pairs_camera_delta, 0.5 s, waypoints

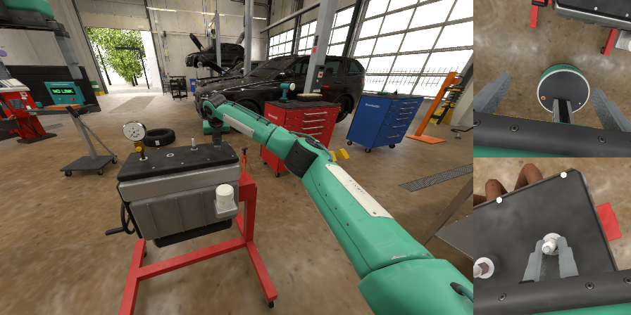R -95 -73 764, -7 59 80, 99 -6 13, 16. L -401 -172 320, 0 88 47, 95 -15 28, 110. Camera 336, 0 -88 -47

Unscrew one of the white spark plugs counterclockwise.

R: position x=+5 y=-3 z=+1 rotation rx=+0.5 ry=-40.4 rz=-21.5 grip=-16 | L: position x=-1 y=+0 z=-1
